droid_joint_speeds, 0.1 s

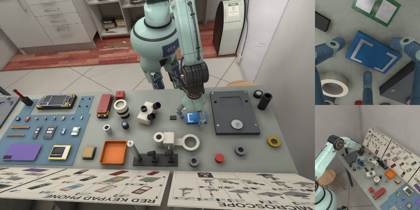R joints 27 53 82 4 41 -79, 517 -269 845, 1 0 -100, 65 76 0, 79, tips 0 -48 146, 41 24 146, -41 24 146. Torso joints 311. Base. Camera 810 -607 1514, -53 31 -79, 63 76 -13

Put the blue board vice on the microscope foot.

[-0.02, 0.08, -0.04, 0.00, -0.03, 0.02, 0.44, 0.000, 0.000, 0.000, 0.000, 0.000, 0.000, 0.000, 0.000, 0.000, 0.000, 0.000, 0.000, 0.00]
